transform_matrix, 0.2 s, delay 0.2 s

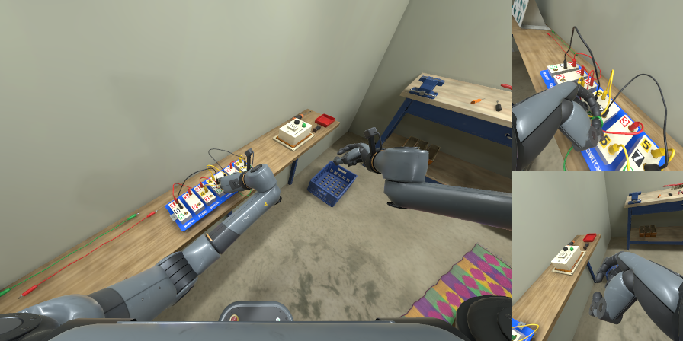R 554 -279 218, 42 59 -69, 71 -69 -15, 8, tips 17 29 107, 25 63 109, 6 44 75, -13 40 67. L 585 109 69, 71 13 -69, 34 -92 18, 0, tips 16 -36 106, 24 -50 106, 6 -45 64, -13 -42 57. Base. Head 0 48. Camera 125 -1 624, 67 0 -74, 0 -100 0
right matrix: 0.561 0.713 0.419 0.554 0.433 -0.685 0.585 -0.279 0.705 -0.147 -0.694 0.218; gripper: 0.008; thumb: 0.017 0.029 0.107; index: 0.025 0.063 0.109; middle: 0.006 0.044 0.075; ring: -0.013 0.040 0.067
left matrix: 0.611 0.345 0.713 0.585 0.365 -0.922 0.133 0.109 0.703 0.178 -0.689 0.069; gripper: 0.000; thumb: 0.016 -0.036 0.106; index: 0.024 -0.050 0.106; middle: 0.006 -0.045 0.064; ring: -0.013 -0.042 0.057
base: 0.000 0.000 0.000
head: -0.001 0.836

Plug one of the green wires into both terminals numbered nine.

right matrix: 0.564 0.713 0.417 0.557 0.434 -0.685 0.585 -0.278 0.703 -0.149 -0.695 0.216; thumb: 0.017 0.030 0.107; index: 0.025 0.064 0.109
left matrix: 0.623 0.348 0.700 0.587 0.362 -0.922 0.136 0.111 0.693 0.168 -0.701 0.050; thumb: 0.019 -0.047 0.102; index: 0.023 -0.042 0.103
